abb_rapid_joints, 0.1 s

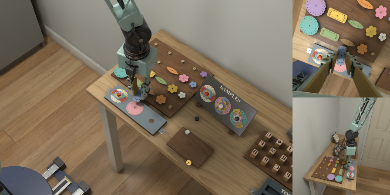R joints 27 48 113 1 18 -43, 667 -318 65, 2 0 -100, 26 -96 0, 29. Torso joints 207. Base. Camera 75 -902 1185, 43 40 -81, 67 -74 -1
MoveAbsJ [26.7,48.2,113.2,1.3,17.8,-43.3], vmax, fine, tool0;
g_MoveTo 29.4;
Set_torso [207.4];
Set_base [0.0,0.0,0.0];

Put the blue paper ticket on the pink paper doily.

MoveAbsJ [28.4,48.1,115.7,0.1,16.1,-33.0], vmax, fine, tool0;
g_MoveTo 25.7;
Set_base [-0.2,0.0,0.0];
